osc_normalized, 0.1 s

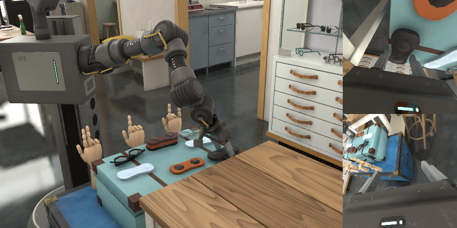R 497 -69 311, 25 74 -62, 83 -49 -25, 110. L 320 774 199, -33 34 -88, -71 -70 0, 55. Camera 1413 793 789, -91 -17 -38, -16 99 -5

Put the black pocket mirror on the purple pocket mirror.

[0.000, 0.000, 0.000, 0.000, 0.000, 0.000, -1.00, -0.011, -0.028, 0.100, -0.001, -0.001, -0.014, 0.39]
